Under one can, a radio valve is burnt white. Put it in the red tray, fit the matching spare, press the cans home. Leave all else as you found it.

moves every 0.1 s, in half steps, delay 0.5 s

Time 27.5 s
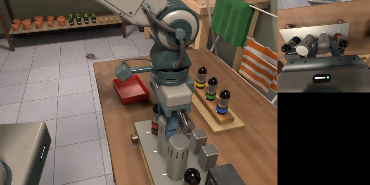C535 R513592343500600500476500597042e438489332

R500424500
R499444498
R499470498
hold
hold
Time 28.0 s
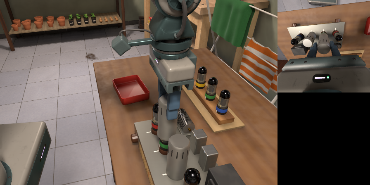C535 R513577343500600500476500597042e432486330

hold
hold
hold
R500502500
hold
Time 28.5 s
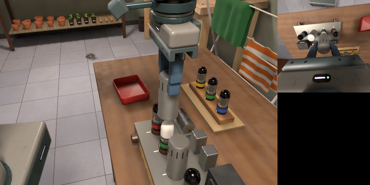C535 R513564343500600500476500597042e428485329

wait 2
R494494523
R489490548
R481494577
R477508592
R474520599
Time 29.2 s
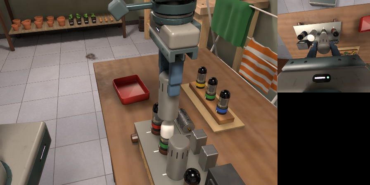C535 R513565343500600500476500597042e429485329

R476530597
R477544589
R480560578
R484578563
R489590548
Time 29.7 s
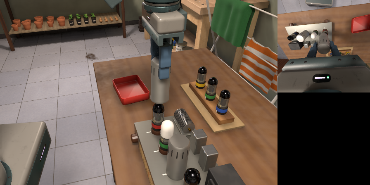C535 R509565359500600499476500597042e428485332

R493598533
R496596519502500499500
R497584509
R498568504
R498550501
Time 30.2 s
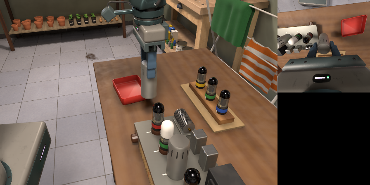C535 R504580379500600499476501597042e432487338

R500536500500500500514
R500520500
hold
hold
hold
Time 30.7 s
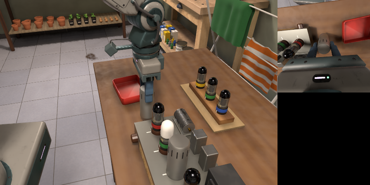C535 R503601383500600500476500597042e441492345

hold
R502472499
R499442496499500503487
R499416484497500514500
R501412466494500528500
R511428437491500537500
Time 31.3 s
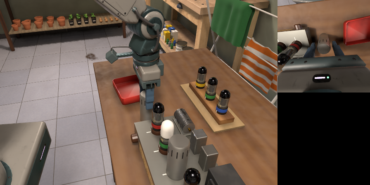C535 R503605383500600500476500597056e443493346

R518450411490500540500
R525470395489500538500
R527480391491500537500
R526486390491500537500
R525490395491500537500
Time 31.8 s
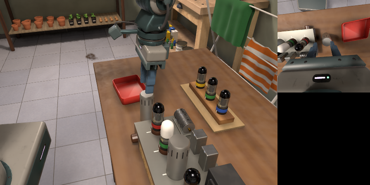C535 R503588379488599497476500597043e440491342

R519504416492500532500
R511516445494500523500
R504514473496500512500
hold
hold
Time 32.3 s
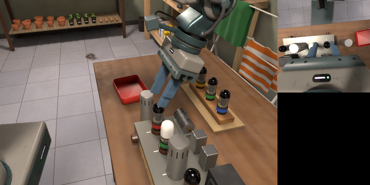C535 R509581352456589490476499597043e453497338

R500500500
R502504499
R500518500
R500536500
R501548502
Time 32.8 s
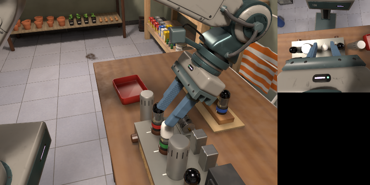C535 R511583343444582487476499597043e463503336

R501550502
R500544500
R500534500e509510511
R500518500
hold
